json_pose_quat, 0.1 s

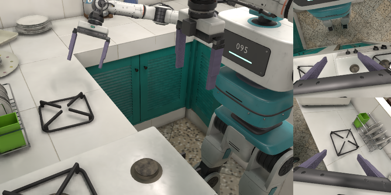R 510 -523 1041, 49 34 -80, 78 -58 23, 128. L 371 39 1217, 0 0 -100, 0 100 0, 128. Camera 832 564 1603, -42 -71 -56, -86 50 0
{"right": {"position": [0.510, -0.523, 1.041], "rotation": [0.035, -0.834, -0.455, -0.311], "gripper": 0.128}, "left": {"position": [0.371, 0.039, 1.217], "rotation": [0.001, 0.000, 1.000, -0.001], "gripper": 0.128}}

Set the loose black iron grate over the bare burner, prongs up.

{"right": {"position": [0.542, -0.508, 1.004], "rotation": [0.066, -0.871, -0.380, -0.304]}}
